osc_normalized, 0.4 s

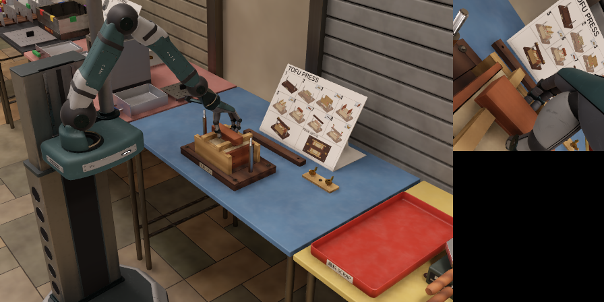R 231 498 953, 20 -3 -98, 7 100 -2, 53, tips 15 12 124, 21 80 126, 4 80 126. Base. Camera 1604 -751 1965, -64 58 -51, 67 74 -1

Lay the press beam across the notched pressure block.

[0.001, 0.008, 0.136, 0.000, 0.000, 0.000, -0.08, 0.000, 0.000, 0.000, 0.000, 0.000, 0.000, 0.000, 0.000, 0.000, 0.000, 0.000, 0.000]
